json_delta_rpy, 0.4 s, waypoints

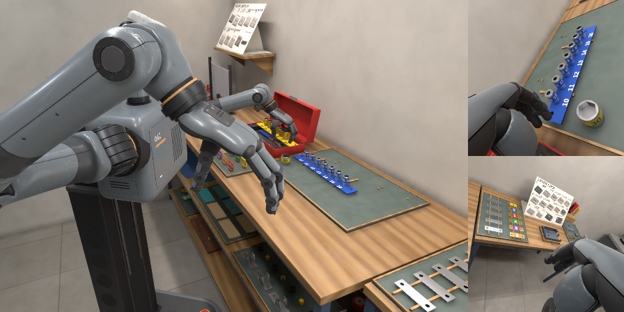R 423 -398 1198, 0 0 -100, 100 0 0, 96, tips 17 -13 122, 29 106 123, 6 107 125, -18 107 121. L 397 554 895, 0 0 -100, -100 4 0, 51, tips 17 -13 124, 27 -80 125, 6 -80 125, -13 -40 66. Base. Camera 530 -813 1453, -23 88 -42, 97 24 -2

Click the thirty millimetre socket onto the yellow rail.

{"right": {"position": {"x": 0.1, "y": 0.1, "z": 0.0}}, "left": {"position": {"x": 19.5, "y": -70.4, "z": -9.9}, "rotation": {"roll": -0.6, "pitch": 0.0, "yaw": -13.8}, "thumb": {"thumb_x": 0.2, "thumb_y": 0.2, "thumb_z": 0.0}, "index": {"index_x": 0.4, "index_y": 0.4, "index_z": 0.0}, "ring": {"ring_x": -0.3, "ring_y": -0.6, "ring_z": -0.7}}}
